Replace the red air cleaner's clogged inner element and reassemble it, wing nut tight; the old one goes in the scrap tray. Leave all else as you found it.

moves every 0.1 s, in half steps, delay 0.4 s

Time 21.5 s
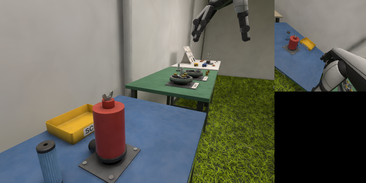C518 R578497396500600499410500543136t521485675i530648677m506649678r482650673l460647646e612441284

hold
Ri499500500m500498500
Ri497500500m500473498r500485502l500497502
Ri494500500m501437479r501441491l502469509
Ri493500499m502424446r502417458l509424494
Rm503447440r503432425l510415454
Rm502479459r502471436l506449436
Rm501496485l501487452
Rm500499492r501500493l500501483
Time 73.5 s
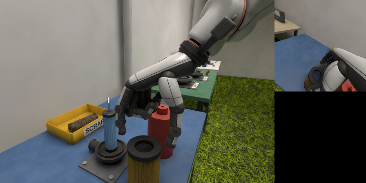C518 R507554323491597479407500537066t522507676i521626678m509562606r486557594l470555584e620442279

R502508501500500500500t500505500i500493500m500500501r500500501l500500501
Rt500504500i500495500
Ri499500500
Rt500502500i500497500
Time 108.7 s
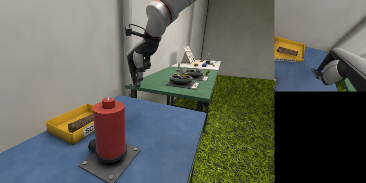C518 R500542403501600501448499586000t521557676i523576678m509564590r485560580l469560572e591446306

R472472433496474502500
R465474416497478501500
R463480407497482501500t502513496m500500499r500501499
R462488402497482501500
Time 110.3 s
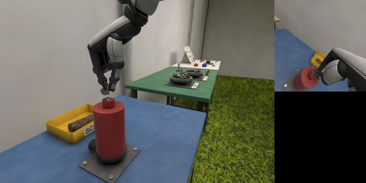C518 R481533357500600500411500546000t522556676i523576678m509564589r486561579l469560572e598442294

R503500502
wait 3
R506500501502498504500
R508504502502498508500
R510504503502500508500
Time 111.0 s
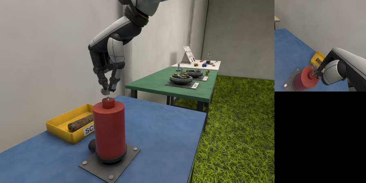C518 R481533357500600500411500546000t522556676i523576678m509564589r486561579l469560572e598442294

R508504502501502505500
R504506500
R502508501501500503500
R501508498
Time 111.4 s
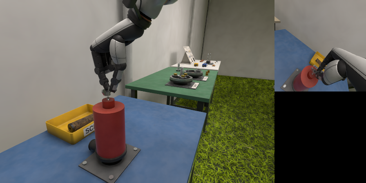C518 R482534358496600501411496546000t522556676i523576678m509564589r486561579l469560572e600442293

R503508499
hold
hold
hold
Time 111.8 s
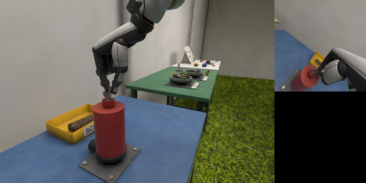C518 R482536358494600502411494546000t522556676i523576678m509564589r486561579l469560572e600442293

R503498499t502510497i502490496
R504496498498502499500t501503499i501497499
Rt500499500i500501500
R502496497500502500500t500498500
R504496493501504498500t500498500i499501500
R508496491499508497500t500497500i500501500
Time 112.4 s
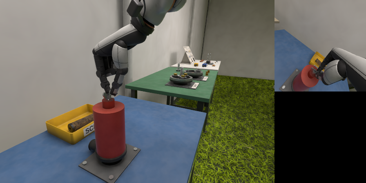C518 R482537358494600502412494546000t522557676i523577678m509564589r486561579l469560572e600442293

R510498487499510497500t500494500i499505499m500499502r500499502l500499502
R511498485499512497500t500489500i499510498m500500503
R512496484498514496500t500485500i499515497m500500507r500497509l501497507
R512494484498514496500t500482501i499519498m499498511r500498506l502496506
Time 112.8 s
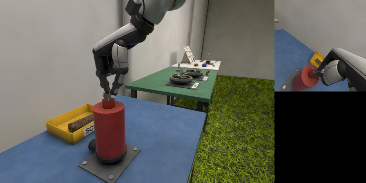C518 R483536357495600501413495549000t521554676i523581679m509564589r486561579l469560572e601442292

R512496484499514495500t500482500i500522498l501498507
R511498485499514495500t500488500i500510501m500501505r500500503l501499505
R515498490499520497500i500501502m500500505l500501504
R517498494500526500500i500496502r500500503l501500503
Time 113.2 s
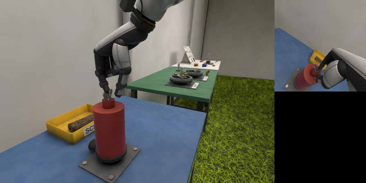C518 R485536354498600500418498557018t521541676i521596677m509564595r486558585l469557577e603442290

R517498491500526500500r500500503
R519500488501526498500i500496500r500500503
R515500481501526498500i500495500r500500503
R512498475498526499500i500494500
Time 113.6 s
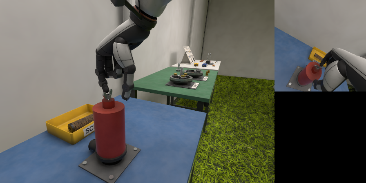C518 R488536352500600500427500568039t521526676i521610678m509562604r486558590l469556583e604441289

R508498470498516499500i500493499
R504498465
R492500466501500498500i501493499
R483500469
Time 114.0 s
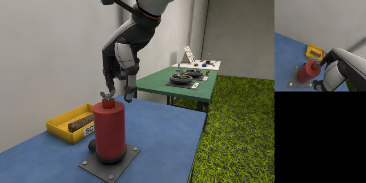C518 R490536349499600500442500581039t521525676i521611678m509562605r486557593l470555585e606441287

R485500482
hold
R498500499
Ri500501501
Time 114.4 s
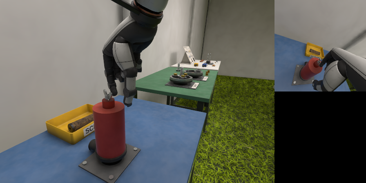C518 R490536342500600501447499585037t521525676i521606678m509562605r486557594l470555585e606441287

Ri500502501
Ri500502501
Ri500503500
hold
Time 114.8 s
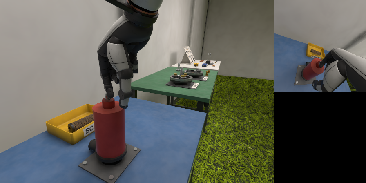C518 R489536340500600501446500584036t521525676i521603677m509562605r486557594l470555585e605441287

Ri500504500
R488500500
R473500498i500504500
R467500506i500504500
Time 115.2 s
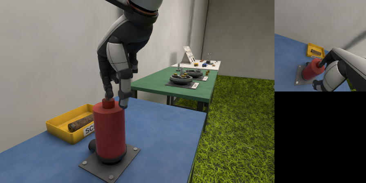C518 R489536340500600500446500584036t521526676i521604678m509562605r486557594l470555585e605441287

R469500517i500504500
R481500528i500504501
R494500534
R508500534i500504501
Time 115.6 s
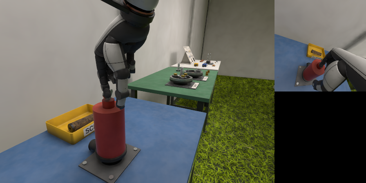C518 R485536340500600500446500584037t521526676i521606678m509562605r486557594l470555585e601442288

R521498533
R533498523i499504500
R539498513
R538500499i498501499
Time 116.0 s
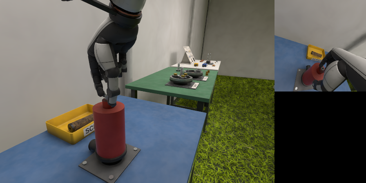C518 R481536346501600500446500584038t521526676i522607678m509562605r486557594l470555585e598442290

R536498486i499498499
R527498474i499495499
R513498466i500494500
R498500464i500493500
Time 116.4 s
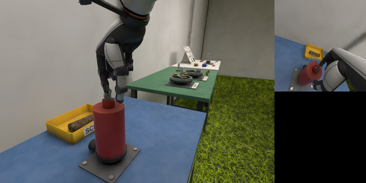C518 R487536350500600500446500584040t521526676i522613679m509562605r486557594l470555585e603441289

R485500466i501492500
R473500475i501492499
R464500486i502493499
R463500500i501496500
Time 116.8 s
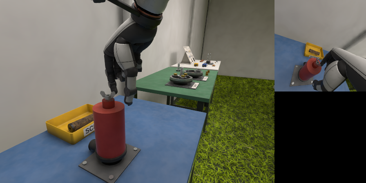C518 R491536344500600501446499584040t521525676i520613678m509562605r486557594l470555585e607441287

R467500513i501499501
R480500528i500502501
R492500534i500504501
R505500535i499505500
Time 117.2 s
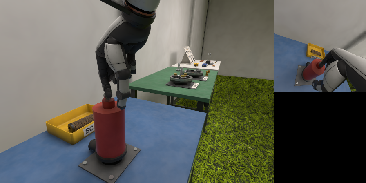C518 R485536340500600501446500584036t521525676i521603677m509562605r486557594l470555585e601442288

R518500533i499507500
R529500526i499508500
R537498516i499509501
R541500505i498509501
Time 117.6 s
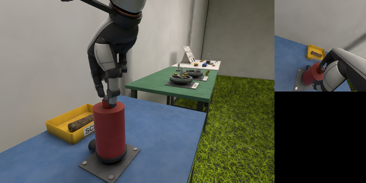C518 R481536345501600500446500584034t521526676i522601678m509562605r486557594l470555585e598442290

R542502492i497507501
R530500476
R516498468i499496500
R499498465i500494499
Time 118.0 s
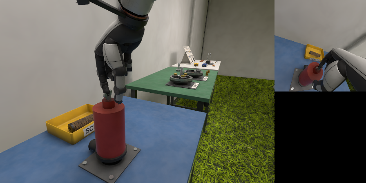C518 R486536349500600500445500584039t521526676i522609678m509562605r486557594l470555585e602442289

R488500465i501492499
R475500474i502491499
R466500483i502492500
R464500495i502494500
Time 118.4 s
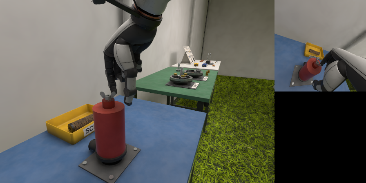C518 R491536345500600501446499584042t521526676i519615679m509562605r486557594l470555585e607441287

R466500511
R474500525
R488500532i500503501
R502500536i500504501
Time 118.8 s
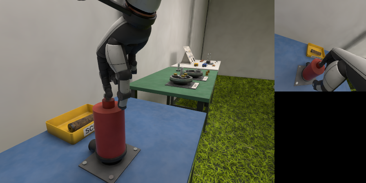C518 R486536340500600501447500585037t521525676i521605678m509562605r486557594l470555585e602442288

R515498534i500506501
R526498527i499507500
R536498518i498507500
R540500507i497507500
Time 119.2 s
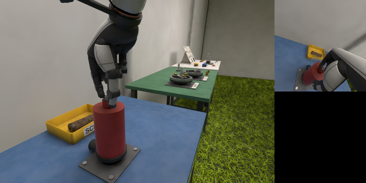C518 R481536345501600500446500584035t521526676i522601678m509562605r486557594l470555585e597442290

R541500493i497505500
R531500478i499499500
R521498468i500497500
R504500465i500494500
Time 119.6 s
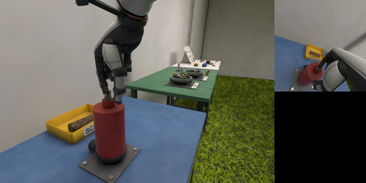C518 R486536350500600500445500584038t521526676i522609678m509562605r486557594l470555585e602442289

R489500466i501493500
R477500471i501491500
R468500479i502492500
R465500493i502494500
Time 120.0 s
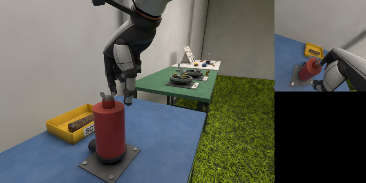C518 R491536345500600501446499584041t521526676i520614678m509562605r486557594l470555585e607441287

R464500507i502497500
R474500522
R484500532i500502500
R498500536i499504500
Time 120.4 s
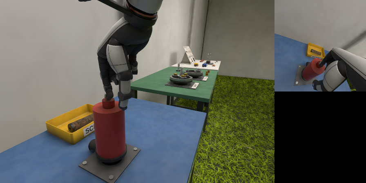C518 R486537340500600501447500585037t521525676i521605678m509562605r486557594l470555585e602441288

R512500535i499506500
R525498528i499507500
R533498519i498508500
R539498508i498509501
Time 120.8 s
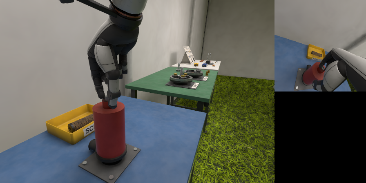C518 R481537345501600500446500584034t521526676i522601678m509562605r486557594l470555585e597442290

R539500497i497509501
R532502497
R519504499
Ri499493500
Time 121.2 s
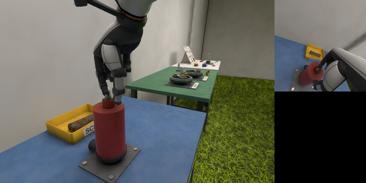C518 R485537349500600500445500584036t521526676i523604677m509562606r486557594l470555585e601442289

Ri499492500
Ri500491499
Ri501490499
Ri501490499
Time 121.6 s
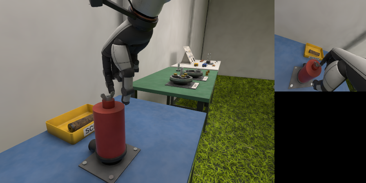C518 R489537349500600500445500584042t521526676i520616678m509562606r486557594l470555585e604441288

Ri501490499
hold
Ri501491499
hold
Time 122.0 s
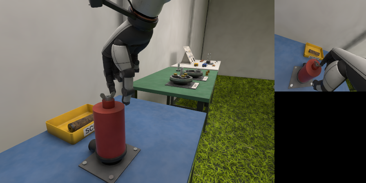C518 R490537349500600500446500584040t521525676i520611678m509562605r486557594l470555585e604441288

Ri501492500
hold
Ri501493500
hold
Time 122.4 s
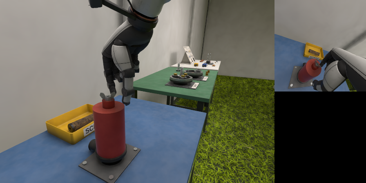C518 R490537349500600500446500584038t521525676i521608678m509562605r486557594l470555585e604441288

R506500494
R508500491
R507500488
R508500486i501492499
R508500486
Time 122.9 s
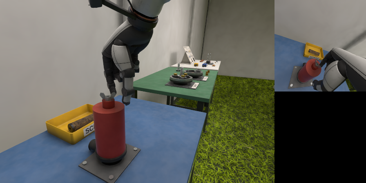C518 R490537349500600500446500584037t521526676i521607678m509562605r486557594l470555585e604441288

R506500485
R506500485i501488498
R505500482i502486498
R504500481i502484498
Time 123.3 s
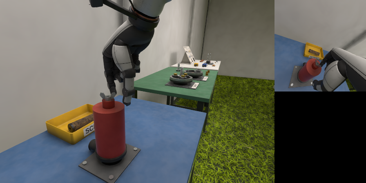C518 R490537348500600501446499584039t521526676i521611679m509562605r486557594l470555585e605441288

R502500480i503482498
R502500480i503481498
R499500481i504479497
R498500480i504477497
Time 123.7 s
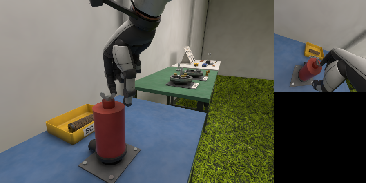C518 R491537346500600501446499584041t521526676i520614678m509562605r486557594l470555585e606441287

R495500476i504476497
R493500475i505475497
R492500477i506473496
R502498497500500500500i506472496
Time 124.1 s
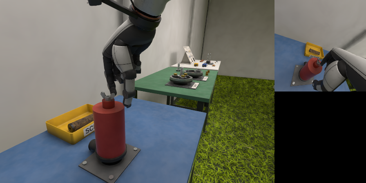C518 R491537345500600501447499585041t521526676i519614678m509562605r486557594l470555585e606441287

Ri507470496
Ri505472496
hold
R499498486
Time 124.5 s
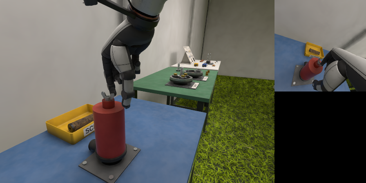C518 R490537344501600501449499586041t521526676i519614678m509562605r486557594l470555585e605441287

Ri505474495
R500498488
R498492496
R499480502
R502452497
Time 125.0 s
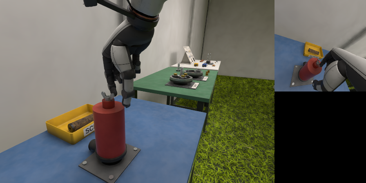C518 R490537346501600501449499586038t521526676i521608678m509562605r486557594l470555585e605441287

R511424485t500498500i502484497
R531418470t500492500i499507501
R552432465t500487500i496532504
R560438463t500485500i497535503
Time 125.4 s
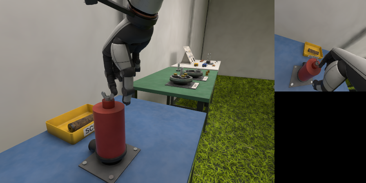C518 R491533347501600501449500586031t521526676i524593676m509562605r486557594l470555585e605441287

R557448466t500490500i498523501
R543460474
R529474482
R512488491
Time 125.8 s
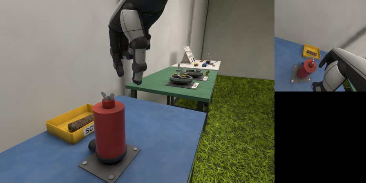C518 R499517340500600501448499585054t521513677i522615678m509562606r486557594l470555585e619441283

hold
hold
hold
hold
